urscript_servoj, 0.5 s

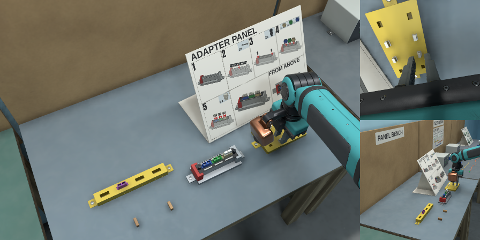R joints 11 -5 118 0 68 -108, 566 -100 44, 0 0 -100, -99 -12 0, 20. Camera 124 390 965, 54 -20 -82, -34 -94 0
servoj([0.1957, -0.0943, 2.0557, -0.0002, 1.1792, -1.8841])
rq_move(209)

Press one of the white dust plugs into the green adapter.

servoj([0.1955, -0.0863, 2.0761, 0.0012, 1.1515, -1.8845])
